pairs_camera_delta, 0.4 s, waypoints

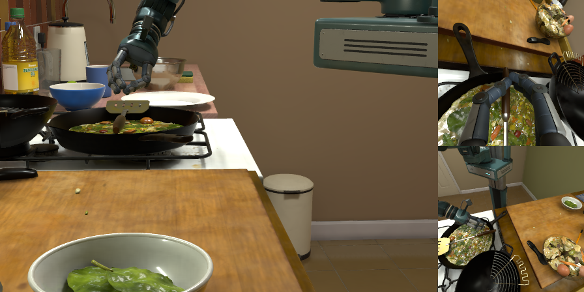R -175 -109 1180, -20 77 -61, -92 -36 -15, 0, tips 0 -6 123, 10 3 123, -10 10 123. Camera 1212, 1 -97 -22

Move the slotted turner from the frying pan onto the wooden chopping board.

position x=+0 y=+3 z=+5 rotation rx=-0.4 ry=+0.1 rz=-0.5 grip=+22 thumb thumb_x=+0 thumb_y=-15 thumb_z=+0 index index_x=+0 index_y=+16 index_z=+0 middle middle_x=+0 middle_y=+10 middle_z=+0
